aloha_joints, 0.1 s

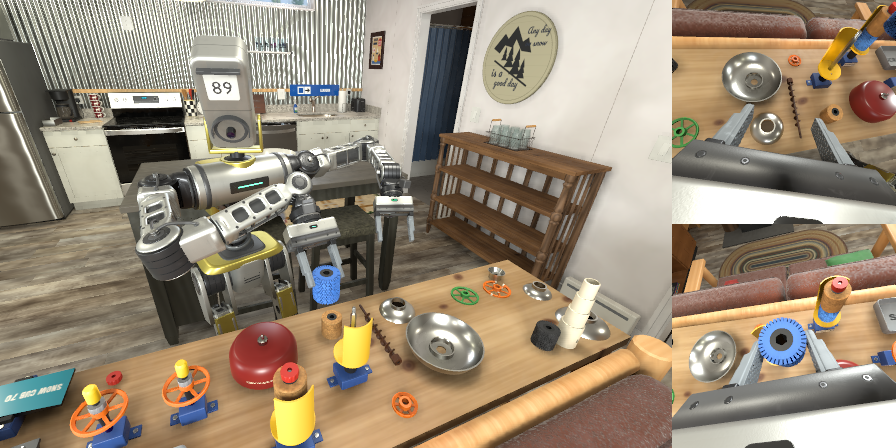R joints 87 13 -75 105 -136 108 87, 503 -19 291, 70 -12 -71, -17 -98 0, 57. L joints 43 96 -42 127 -84 43 -2, 421 294 247, 58 -40 -71, -57 -82 0, 81. Torso joints 443. Base. Camera 933 -339 685, -70 56 -45, 62 79 2
[0.752, 1.677, -0.728, 2.225, -1.467, 0.758, -0.041, 0.73, 1.515, 0.234, -1.307, 1.831, -2.378, 1.889, 1.520, 0.52, 0.443, 0.000, 0.000, 0.000]

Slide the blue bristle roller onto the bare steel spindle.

[0.756, 1.678, -0.722, 2.224, -1.460, 0.767, -0.041, 0.73, 1.608, 0.164, -1.405, 1.665, -2.317, 1.760, 1.522, 0.43, 0.440, 0.000, 0.000, 0.000]
